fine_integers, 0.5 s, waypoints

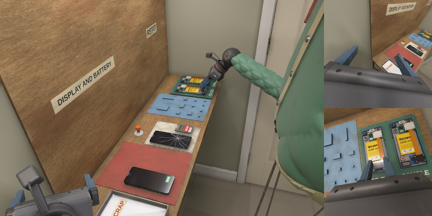R 516 -699 41, 64 6 -77, 9 -100 0, 30. L 534 234 283, 71 -59 -38, -67 -73 -13, 110. Base. Camera 192 428 665, 38 -75 -55, -91 -42 -6
51588,-69945,4064,-29195,-1256,-10588,3040,53391,23403,28276,21846,-9620,15397,11000,0,0,0

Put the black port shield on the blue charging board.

51401,-71113,3576,-29226,-1253,-10611,2652,53397,23456,28259,21840,-9608,15398,11000,-5,3,-3
